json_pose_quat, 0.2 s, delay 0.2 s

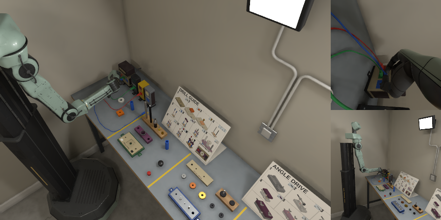R 330 550 94, 38 59 -71, -69 70 20, 0, tips 23 42 128, 26 68 131, 8 55 75, -14 52 67. Base. Camera 741 -776 1379, -4 63 -77, 100 6 0
{"arm": {"position": [0.330, 0.550, 0.094], "rotation": [0.303, -0.316, 0.870, 0.228], "gripper": 0.000, "thumb": [0.023, 0.042, 0.128], "index": [0.026, 0.068, 0.131], "middle": [0.008, 0.055, 0.075], "ring": [-0.014, 0.052, 0.067]}, "base": [0.000, 0.000, 0.000]}

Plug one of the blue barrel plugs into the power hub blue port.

{"arm": {"position": [0.334, 0.554, 0.083], "rotation": [0.289, -0.316, 0.876, 0.223], "thumb": [0.024, 0.050, 0.125], "index": [0.027, 0.059, 0.125]}}
